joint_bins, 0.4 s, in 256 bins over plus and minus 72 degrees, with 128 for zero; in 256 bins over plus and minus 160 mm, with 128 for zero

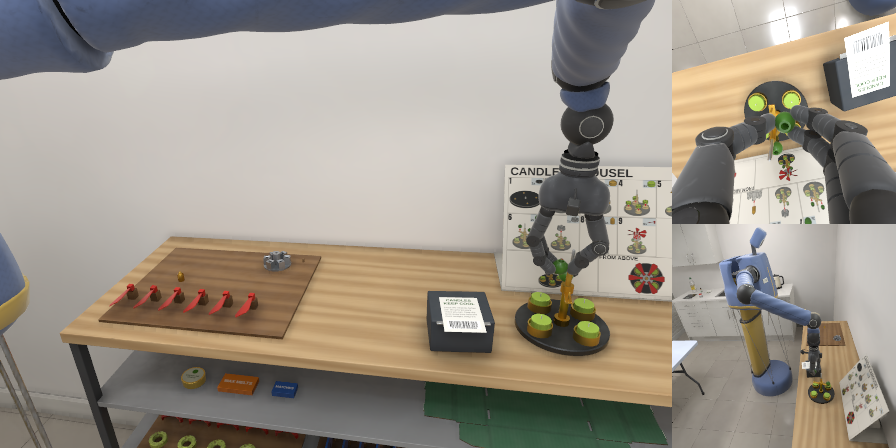R joints 99 59 -123 71 -68 12 15, 796 -701 180, 0 1 -100, 2 100 1, 16, tips 0 -21 177, 15 17 178, -15 16 178. Torso joints 905. Base. Camera -92 -703 638, 80 43 -41, 45 -89 -5

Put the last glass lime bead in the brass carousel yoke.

122 127 128 121 133 130 121 1 128 128 128 128 128 128 128 128 128 128 128 128 128
